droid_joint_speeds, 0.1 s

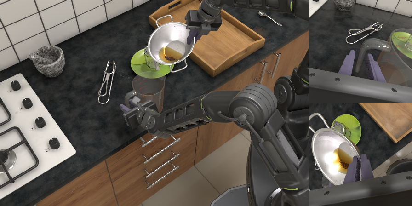R joints 65 -27 41 117 -6 55 -128, 410 -391 250, 29 -22 -93, -93 -28 -23, 7. L joints -55 58 -36 99 133 32 -135, 627 -199 77, 58 -64 -50, -74 -67 1, 28. Torso joints 546. Camera 373 589 1115, 12 -61 -78, -99 -15 -3

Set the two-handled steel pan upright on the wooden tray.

[-0.16, 0.09, -0.80, 0.08, 0.48, -0.17, -0.48, 1.00, -0.04, -0.10, -0.04, 0.15, 0.01, 0.05, -0.05, 0.75, -0.004]
